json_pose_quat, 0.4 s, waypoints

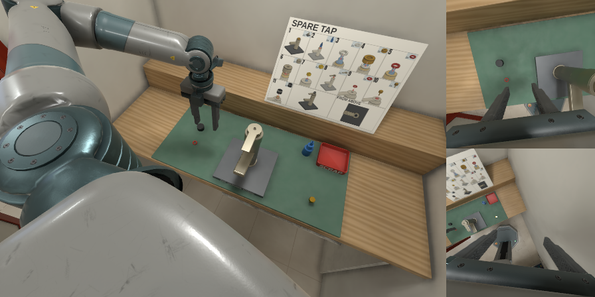R 463 -182 776, 4 -14 -99, -22 -97 12, 128. L 411 433 165, 0 0 -100, 34 -94 1, 61. Base. Head 44 56. Camera 105 52 718, 40 39 -83, 70 -72 0
{"right": {"position": [0.463, -0.182, 0.776], "rotation": [0.065, 0.991, -0.111, 0.027], "gripper": 0.128}, "left": {"position": [0.411, 0.433, 0.165], "rotation": [0.002, 0.985, 0.172, 0.001], "gripper": 0.061}, "base": [0.000, 0.000, 0.000], "head": [0.771, 0.972]}

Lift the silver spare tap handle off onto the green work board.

{"left": {"position": [0.456, 0.313, 0.267], "rotation": [0.002, 0.985, 0.171, -0.001]}, "head": [0.769, 0.971]}
